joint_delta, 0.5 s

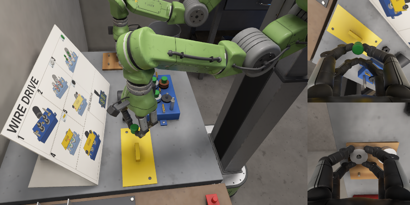R joints 2 4 19 82 131 133 38, 498 -215 23, 0 0 -100, 0 100 0, 18, tips 20 -16 145, 18 18 145, -18 14 144, -18 -13 144. L joints 12 -26 81 52 128 137 -119, 463 277 126, 0 1 -100, 56 -83 0, 12, tips 18 12 145, 18 -16 146, -18 -5 143, -18 5 143. Torso joints 810. Base. Camera 498 650 635, -13 -66 -74, -99 13 6

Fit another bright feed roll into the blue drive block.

R494479561512430597436486t497530482i500455470m500462474r500538475 L500499500501500500500488t500471482i500544470m500535474r500465474 B500500500
